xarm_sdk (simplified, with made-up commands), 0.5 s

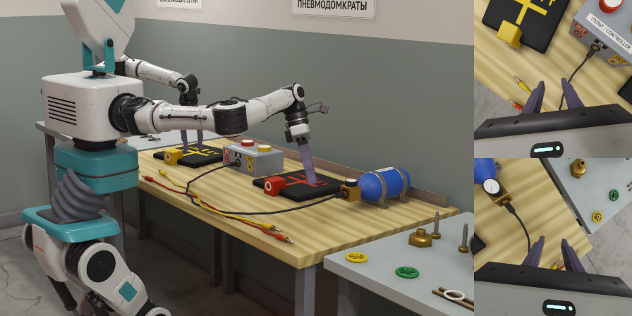R 423 -572 144, 1 -33 -94, -77 -60 21, 44. L 502 77 114, 21 15 -97, 62 -79 1, 44. Base. Camera -1044 -1821 708, 66 71 -25, 73 -68 0
right.set_servo_cartesian([423.0, -571.7, 144.1, 167.7, -15.1, -48.9])
right.set_gripper_position(293)
left.set_servo_cartesian([502.1, 76.7, 114.1, 179.3, -15.2, 38.4])
left.set_gripper_position(293)
base.move(0.0, 0.0, 0.0)

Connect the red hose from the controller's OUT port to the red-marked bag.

right.set_servo_cartesian([303.1, -587.1, 110.7, 176.8, -15.0, -84.9])
left.set_servo_cartesian([387.0, 122.6, 97.4, 179.9, -15.0, 73.3])
